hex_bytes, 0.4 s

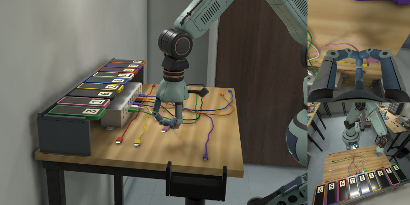R 55 419 1063, -2 100 7, -60 4 -80, 0, tips 0 -7 133, 8 5 133, -5 5 133. Base. Camera 474, 0 31 95, 100 -1 0

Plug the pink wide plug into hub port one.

7E57377D685F7DFBC1E7C800800800800800800800800800800800800
